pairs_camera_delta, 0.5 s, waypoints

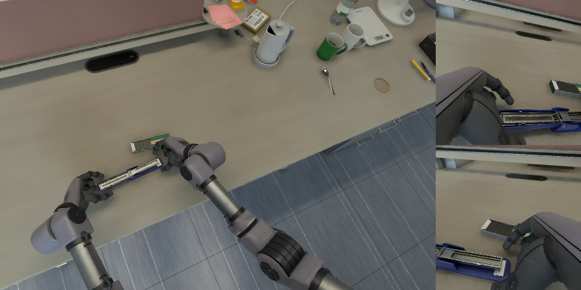R -191 50 938, -61 53 59, -38 -85 37, 33, tips 15 14 125, 23 79 126, 5 44 74, -11 40 66, -27 38 59. L -356 127 873, 49 -2 87, 61 72 -33, 32, tips 15 -14 124, 23 -79 125, 5 -43 74, -11 -40 66, -27 -38 60. Base. Camera 929, 16 -38 -91

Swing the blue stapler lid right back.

R: position x=+49 y=-38 z=-72 rotation rx=+0.0 ry=+0.0 rz=-0.1 thumb thumb_x=+0 thumb_y=+0 thumb_z=+0 index index_x=+0 index_y=-1 index_z=+0 middle middle_x=+0 middle_y=+0 middle_z=-1 ring ring_x=+0 ring_y=+0 ring_z=+0 little little_x=+0 little_y=+0 little_z=-1 | L: position x=-10 y=-11 z=-94 rotation rx=-0.1 ry=-0.1 rz=+0.1 grip=-1 thumb thumb_x=+0 thumb_y=+0 thumb_z=+0 index index_x=+0 index_y=+0 index_z=+0 middle middle_x=+0 middle_y=+0 middle_z=+0 ring ring_x=+0 ring_y=+0 ring_z=+0 little little_x=+0 little_y=+0 little_z=+0 | base forward=+0 left=+0 turn_left=+0.0
